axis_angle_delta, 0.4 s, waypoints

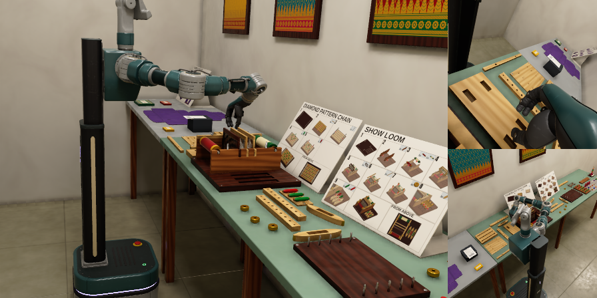R 489 -254 949, -5 0 -100, -30 96 1, 29, tips 15 25 124, 23 69 125, 7 69 125, -10 41 66, -22 40 59. Base. Camera -195 -2113 1348, 32 92 -25, 95 -32 5

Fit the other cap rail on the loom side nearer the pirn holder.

position: -5.1 12.4 -4.2; rotation: 0.02 -0.03 1.00 29.1; gripper: 2.9; thumb: 0.0 0.0 0.0; index: 0.0 0.1 0.0; middle: 0.0 0.0 0.0; ring: 0.0 0.0 0.0; little: 0.0 0.0 0.0
base: 0.0 0.0 0.0
